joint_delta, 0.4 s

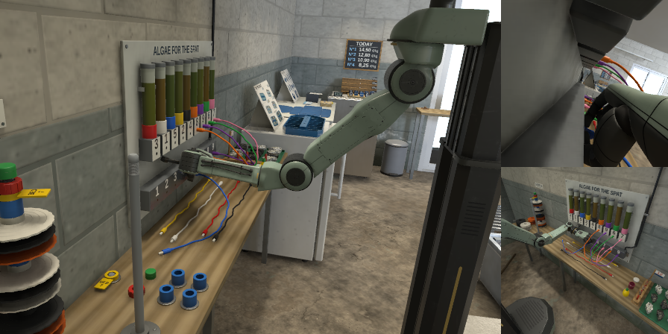R joints -3 37 58 -69 -85 101, 768 -193 881, 28 -51 -81, -11 -86 50, 1, tips 22 40 129, 25 67 131, 8 54 76, -14 51 67. Torso joints 593. Camera 253 1183 1400, 20 -93 -31, -97 -23 5

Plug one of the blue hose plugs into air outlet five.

R501508483498508529499t506526485i505476482m500500500r500500501
